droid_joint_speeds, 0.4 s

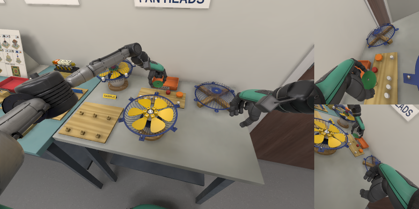R joints 68 72 -64 131 64 -65 36, 427 -174 172, 0 0 -100, 90 43 0, 30, tips 15 24 125, 21 69 126, 4 70 126, -12 70 122, -27 72 109. L joints 75 28 -69 53 90 -56 -34, 662 148 91, 1 -1 -100, -65 76 -2, 34, tips 15 -13 124, 15 -81 125, 7 -44 63, -10 -41 56, -22 -42 51. Torso joints 304. Base. Head 13 42. Camera 110 19 512, 68 17 -72, 22 -97 -2

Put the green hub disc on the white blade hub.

[0.00, 0.00, 0.00, 0.00, 0.00, 0.00, 0.00, 0.69, 0.000, 0.000, 0.000, 0.000, 0.000, 0.000, 0.000, 0.000, 0.000, 0.000, 0.000, 0.000, 0.000, 0.000, 0.000, 0.03, 0.62, 0.03, 1.21, -0.14, -0.17, 0.67, 0.80, 0.000, 0.000, 0.000, 0.000, 0.000, 0.000, 0.000, 0.000, 0.000, 0.001, -0.004, -0.003, 0.000, 0.000, 0.000, 0.001, 0.000, 0.000, 0.000, 0.00, 0.00]
